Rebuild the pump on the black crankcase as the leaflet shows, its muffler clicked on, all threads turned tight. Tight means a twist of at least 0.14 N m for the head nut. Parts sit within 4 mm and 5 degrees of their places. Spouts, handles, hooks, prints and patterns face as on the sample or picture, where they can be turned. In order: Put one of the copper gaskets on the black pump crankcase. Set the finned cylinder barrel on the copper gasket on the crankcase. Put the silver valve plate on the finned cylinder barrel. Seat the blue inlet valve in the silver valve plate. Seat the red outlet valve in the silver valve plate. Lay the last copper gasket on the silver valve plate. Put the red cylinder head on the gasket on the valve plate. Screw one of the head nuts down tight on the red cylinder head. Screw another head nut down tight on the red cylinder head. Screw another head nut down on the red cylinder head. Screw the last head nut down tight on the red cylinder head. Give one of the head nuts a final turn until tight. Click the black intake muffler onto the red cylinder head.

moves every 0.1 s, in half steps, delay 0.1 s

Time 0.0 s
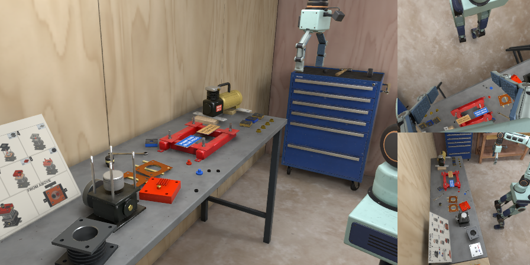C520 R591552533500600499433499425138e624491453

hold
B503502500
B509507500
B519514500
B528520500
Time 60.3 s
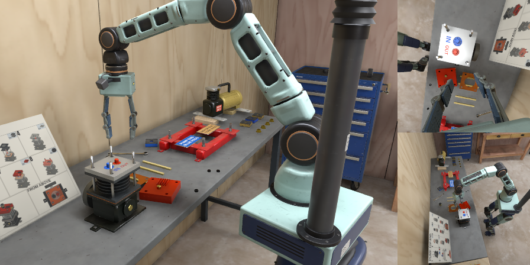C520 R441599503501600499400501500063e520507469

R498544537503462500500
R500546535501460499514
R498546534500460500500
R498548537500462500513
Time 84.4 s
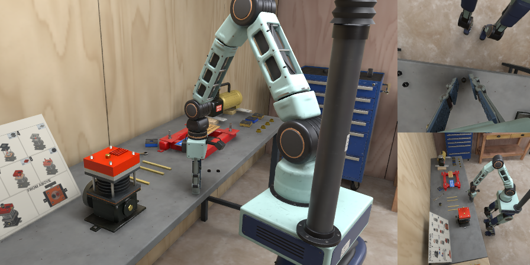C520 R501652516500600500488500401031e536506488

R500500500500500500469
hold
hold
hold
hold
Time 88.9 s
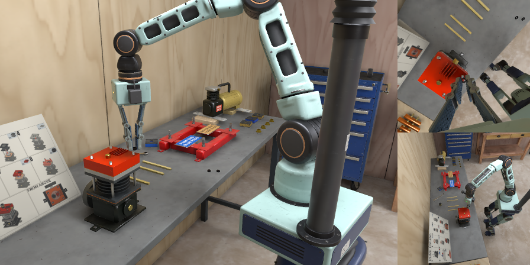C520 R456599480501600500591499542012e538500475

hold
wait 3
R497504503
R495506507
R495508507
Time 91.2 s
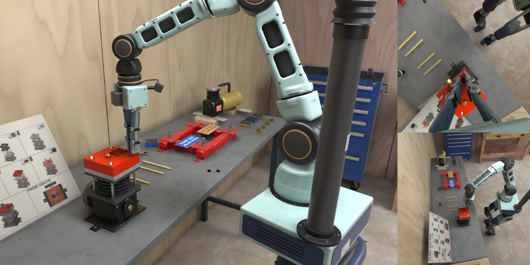C520 R455602482501600500550499414012e535499469

R500500500500604500500
R500500500501602501500
R499500501500604500500
R499500501500602500500
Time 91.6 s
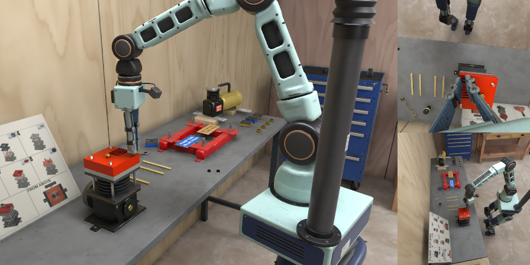C520 R455602482500600500476500403012e534498465

R500500503501604501500
R500500503501602501500
R500500503500604500500
R500500503500604500500
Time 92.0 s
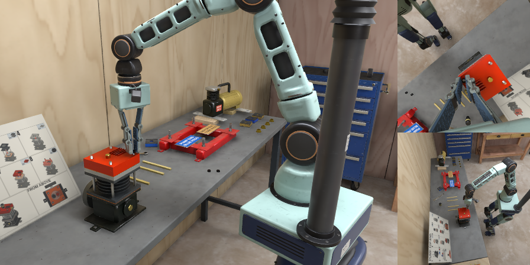C520 R455602481501600499415500448012e533498462

R500500503501602501500
R500500503501602501500
R500500503500606500500
R501500501500606500500
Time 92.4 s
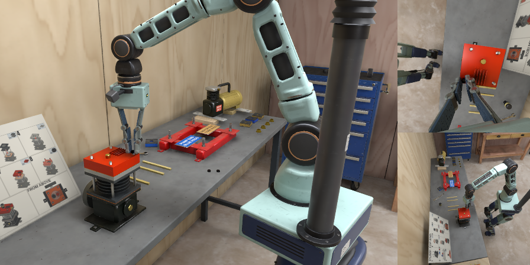C520 R455602481500600499402501521012e533498459

R503500503500606500500
R503500503500602500500
R503500503501592499500
R503500503501578499500
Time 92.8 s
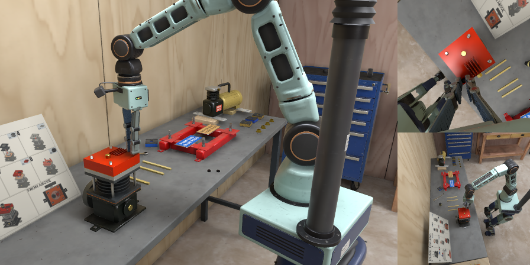C520 R455602482500600499451501587012e531498456

R503500503500548500500
R503500503500518500511
R501500501501500499500
R501500501501490499500
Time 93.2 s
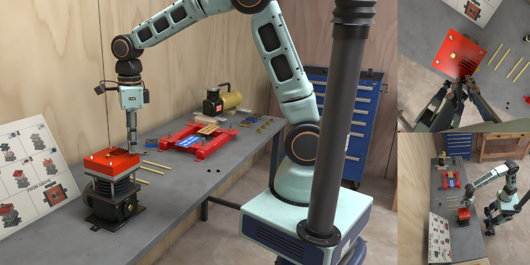C520 R455602482500600499471501596014e531498455

R500502497500460500500
R501500499500428500500
R501500501500406500500
R500500500500396500500
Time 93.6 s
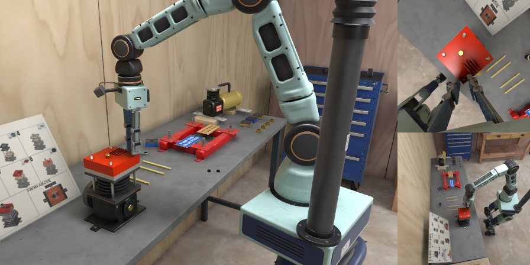C520 R455602482501600500438500578023e532498456

R500500500499390499500
R500500500499386499500
R500500500500388500500
R500500500500390500500e507500520
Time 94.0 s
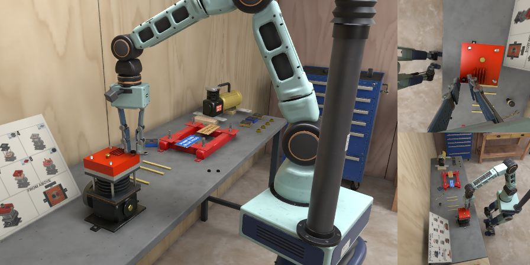C520 R455602482501600499400501508023e532498459

R500500500500388500500
R500500500500386500500
R499500499500386500500
R500500500500388500500
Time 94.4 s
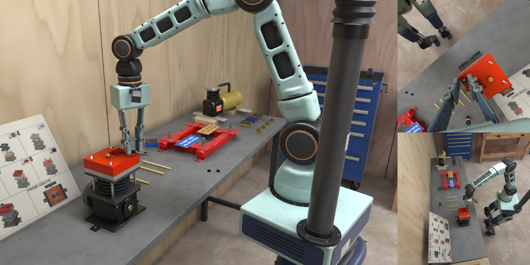C520 R455602482500600500428500431023e534498463

R501500501499390499500
R501500499499388499500
R499500499500388500500
R500500500500386500500
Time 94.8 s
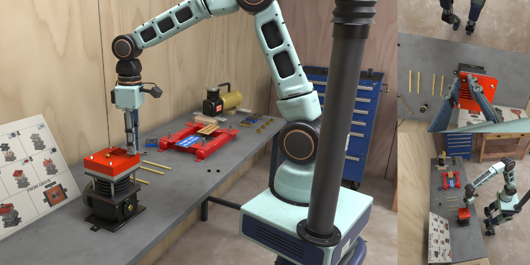C520 R455602482501600499502499400023e534498466

R500500500500386500500
R500500500500388500500
R501500499500390500500
R500500500501388499500
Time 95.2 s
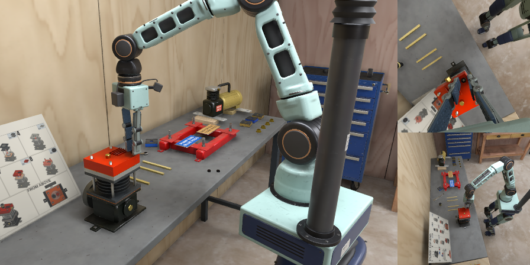C520 R455602482500600499576499435023e535499469

R500500500501390499500
R500500500500388500500
R500500500499388499500e507510532
R500500500499390499500
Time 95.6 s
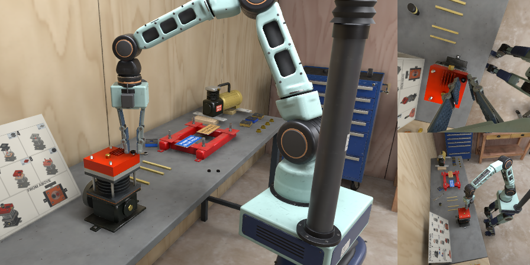C520 R455602481501600500599499513023e536500473

R499500501500400500500
R500500500500414500500
R501500499500450500500
R500500500500484500477
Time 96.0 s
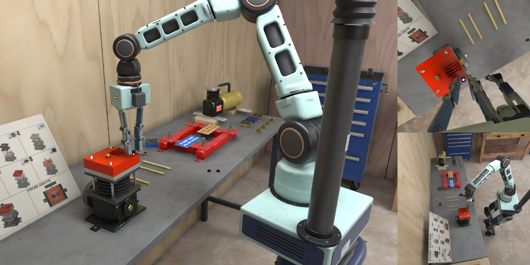C520 R455602481501600500569500573023e537502479

R500500500500500500500
R500500500500504500500
hold
hold
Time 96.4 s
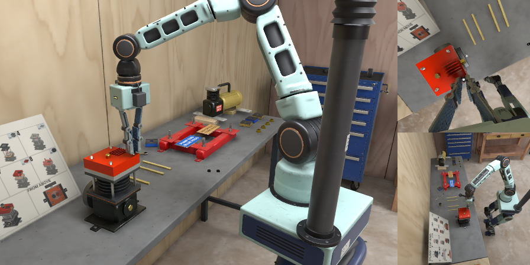C520 R455602481501600500568500574012e538502480

hold
hold
R500500500500536500500
R500500500500574500500
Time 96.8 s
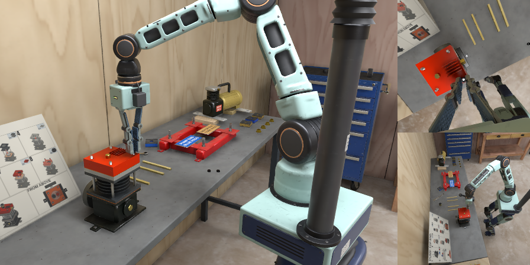C520 R455602481501600500570500572012e538502480

R500500500500596500500
R501500501500606500500
R501500501500610500500
R501500501500612500500
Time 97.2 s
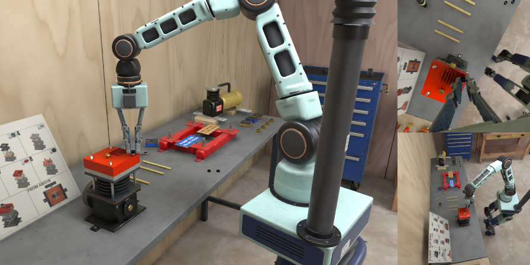C520 R455602481501600500600499507012e537500475

R501500501500614500500
R503500500500610500500
R503500500500612500500
R503500500500612500500
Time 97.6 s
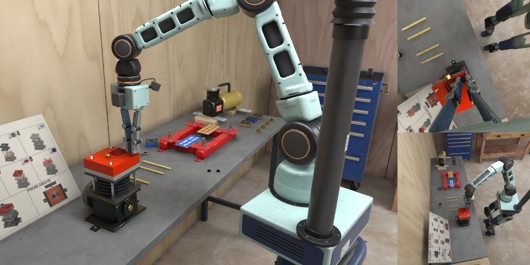C520 R455602481501600499564499423012e535499469

R503500500501610499500
R503500500501610499500
R504500499500614500500
R504500499500614500500
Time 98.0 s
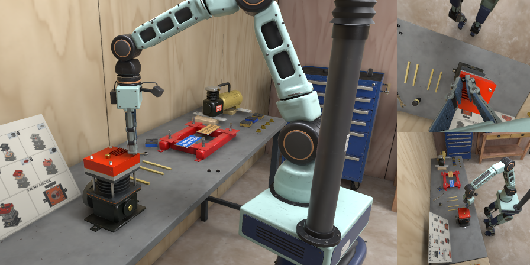C520 R454602482500600499485499401012e534498465

R504500499500610500500
R504500499500612500500
R504500499500610500500
R503500497500612500500
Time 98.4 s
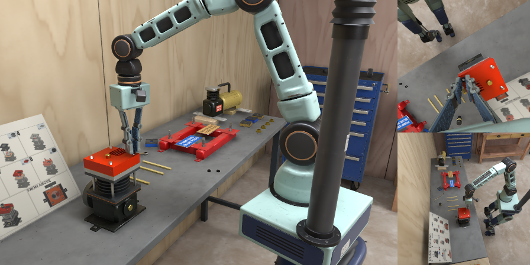C520 R455602482500600500417500444012e534498462

R503500497500612500500
R503500497500612500500
R503500497500610500500
R503500497500612500500
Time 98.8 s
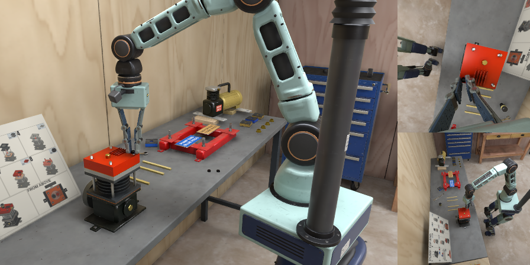C520 R455602482500600500401500514012e533498460

R503500497500614500500
R502500496500610500500
R500500497500600500500
R500500497500584500500
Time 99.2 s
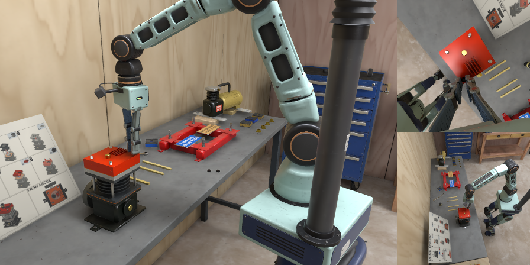C520 R455602482501600500443501582012e532498457

R500500497500550500500
R501500499500518500511
R501500499500500500500
R500500500500490500500
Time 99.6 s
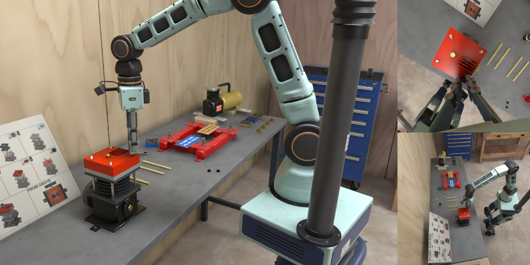C520 R455602481501600500471501596019e531498455

R500500500500462500500
R500500500500430500500
R500500500500406500500
R499500501500394500500
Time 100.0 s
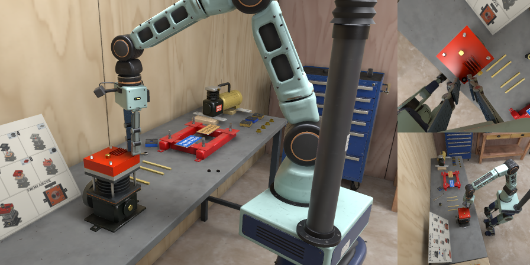C520 R455602481501600500439501579023e532498456

R500500500500388500500
R500500500500386500500
R500500500499388499500
R500500500499388499500
